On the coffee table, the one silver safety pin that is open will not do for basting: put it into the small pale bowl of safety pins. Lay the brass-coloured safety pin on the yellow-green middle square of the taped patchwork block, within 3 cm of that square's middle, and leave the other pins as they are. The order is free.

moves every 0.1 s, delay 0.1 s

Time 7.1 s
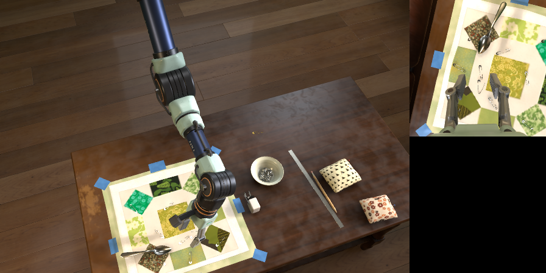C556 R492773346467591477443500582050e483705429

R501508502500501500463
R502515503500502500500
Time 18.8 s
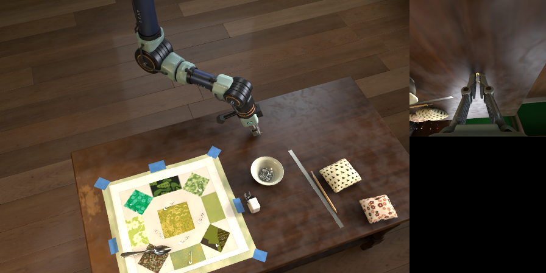C556 R549780443534594504489500599006e464724480

R500486500
R500490500
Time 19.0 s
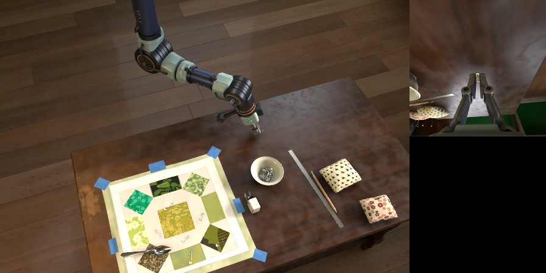C556 R549777443534594504489500599006e463724480

hold
hold
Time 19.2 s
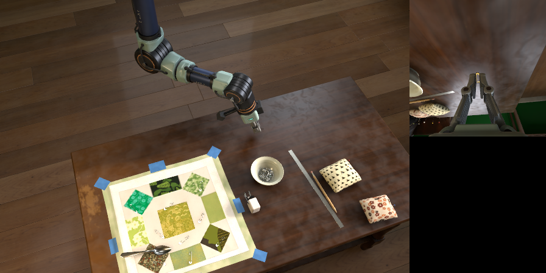C556 R549776443534594504489500599006e463724480

hold
R491500490500503500500
R482499479500506500500
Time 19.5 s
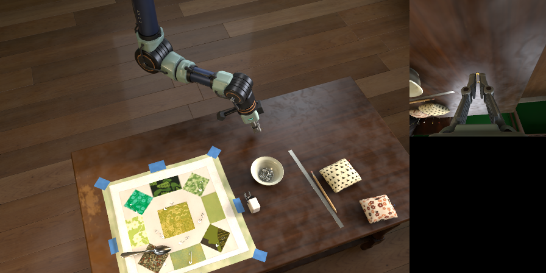C556 R549776443534594504489500599006e463724480

R473500468500511500500
R469500462500514500500
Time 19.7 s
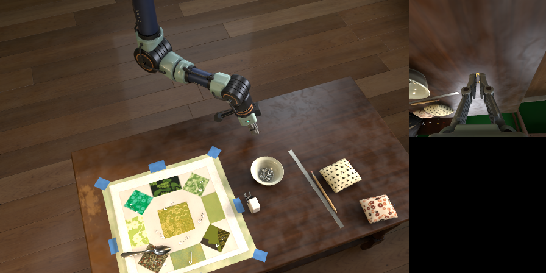C556 R544776438534594502495500600006e462724481

R467499460500516500500
R466499459499518500500
